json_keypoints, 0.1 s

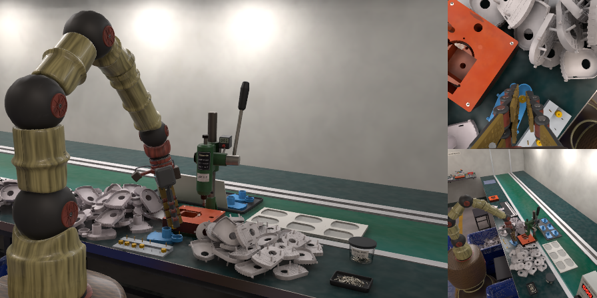R 554 1 73, 14 -19 -97, -75 -66 2, 11. Base. Camera -725 -763 596, 89 42 -20, 43 -90 3
{"arm": {"points": [536.9, 23.3, 189.5, 565.3, 11.2, 72.5, 542.0, -9.4, 73.1]}, "base": [0.0, 0.0, 0.000]}

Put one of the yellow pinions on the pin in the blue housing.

{"arm": {"points": [559.7, 24.3, 184.9, 583.1, 2.2, 68.9, 565.6, -8.3, 69.1]}, "base": [0.1, 0.1, 0.000]}
